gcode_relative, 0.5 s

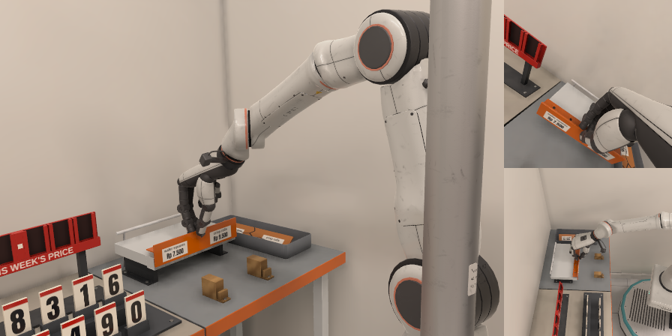R 675 90 113, 8 4 -100, 96 27 9, 0, tips 21 57 176, 33 77 178, 9 77 178, -14 60 79, -31 59 72. Camera -350 569 474, 83 -52 -19, -53 -84 -4

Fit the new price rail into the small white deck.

G91 G1 X0.7 Y-0.3 Z-12.0 A0.1 B-0.2 C0.3 S0.0
